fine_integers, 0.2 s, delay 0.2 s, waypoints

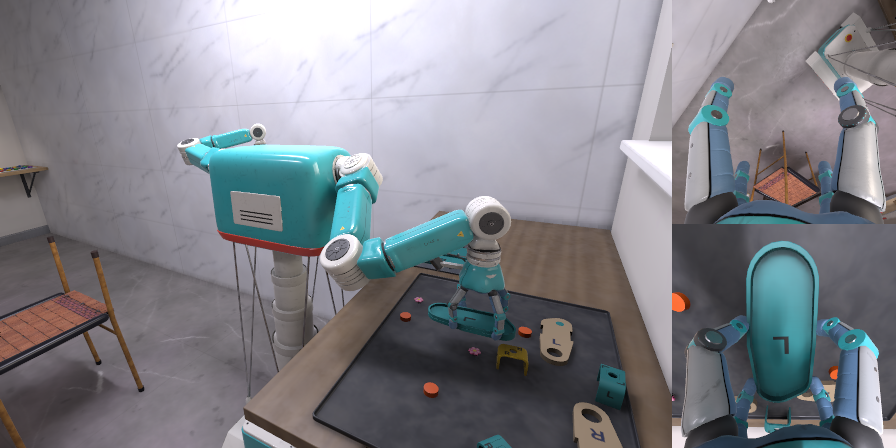R -192 -636 83, -1 -1 -100, 70 -71 0, 92, tips 0 -54 124, 49 0 123, 0 52 123, -55 0 123. L 340 376 188, 0 0 -100, 0 -100 0, 126, tips 0 73 123, 73 0 123, 0 -73 123, -73 0 123. Base. Camera -852 -707 509, 81 48 -33, 50 -87 -5
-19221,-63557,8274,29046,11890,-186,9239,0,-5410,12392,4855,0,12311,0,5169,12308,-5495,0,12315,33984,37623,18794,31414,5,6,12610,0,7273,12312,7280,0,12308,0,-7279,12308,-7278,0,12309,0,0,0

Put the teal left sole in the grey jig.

-12564,-64274,8260,28963,12095,-24,7745,0,-4556,12424,3097,0,12114,-200,3269,12208,-3416,0,12292,34056,37641,18710,31412,-1,-10,12610,0,7273,12311,7281,0,12308,0,-7281,12308,-7279,0,12308,-1,-2,-2
